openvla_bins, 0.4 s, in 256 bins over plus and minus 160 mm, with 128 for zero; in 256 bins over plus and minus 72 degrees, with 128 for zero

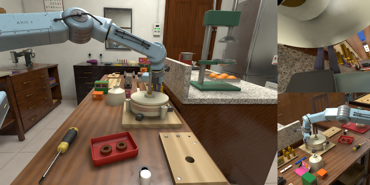R 98 -11 747, 10 84 53, -89 -16 43, 10. Base. Camera 312, 2 -95 -31

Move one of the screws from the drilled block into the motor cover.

128 127 127 128 142 133 25 128 128 128
